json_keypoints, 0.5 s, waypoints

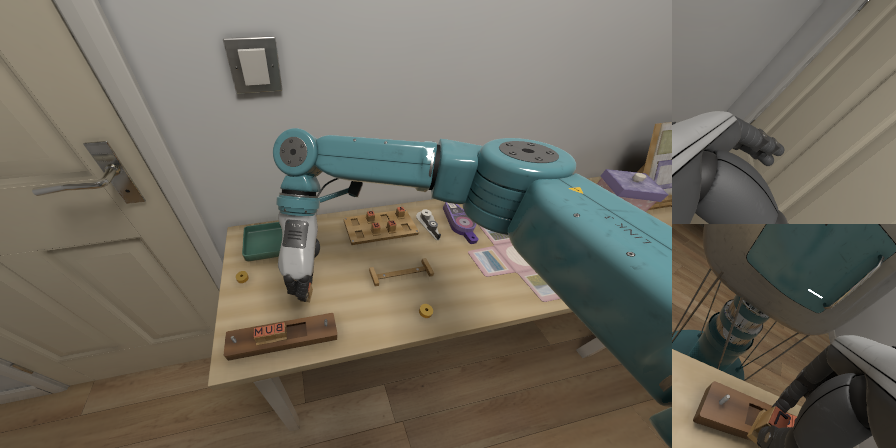R 420 -13 103, 0 0 -100, -94 34 0, 5, tips 16 32 124, 16 60 125, 7 45 63. L 376 425 544, 99 -7 -10, -6 -99 10, 96, tips 15 12 123, 21 -106 124, 4 -106 125. Base. Head -11 44. Camera 165 -16 502, 70 -14 -70, -20 -98 0
{"right": {"points": [420.4, -13.3, 223.1, 432.3, -17.1, 103.1, 408.5, -8.6, 103.1], "thumb": [15.6, 32.2, 123.8], "index": [15.6, 59.7, 125.0], "middle": [6.9, 45.1, 62.5]}, "left": {"points": [257.3, 433.3, 555.4, 373.2, 367.8, 549.6, 379.7, 483.0, 537.7], "thumb": [15.1, 11.9, 123.1], "index": [21.2, -105.6, 124.3], "middle": [4.1, -106.2, 125.3]}, "base": [0.0, 0.0, 0.000], "head": [-0.196, 0.776]}

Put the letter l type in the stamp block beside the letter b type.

{"right": {"points": [385.4, 22.3, 198.0, 395.2, 22.5, 78.0, 375.2, 22.8, 78.0], "thumb": [16.7, 46.8, 118.9], "index": [18.1, 46.1, 120.1], "middle": [6.8, 44.6, 63.1]}, "left": {"points": [256.9, 434.0, 555.9, 372.6, 368.2, 550.4, 379.5, 483.4, 538.5]}, "base": [-0.2, -0.5, 0.000], "head": [-0.180, 0.770]}
